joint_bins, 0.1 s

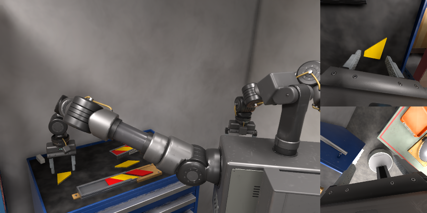R joints 134 -10 -128 92 -41 42 -164, 488 32 1055, 0 0 -100, 0 -100 0, 110. L joints 4 114 -33 73 -70 30 97, 256 789 1001, 0 1 -100, -45 90 1, 71. Torso joints 705. Base. Camera -677 300 1657, 93 9 -35, 11 -99 3

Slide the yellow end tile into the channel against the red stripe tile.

128 128 128 128 128 128 128 255 129 126 127 128 129 126 129 165 128 128 128 128
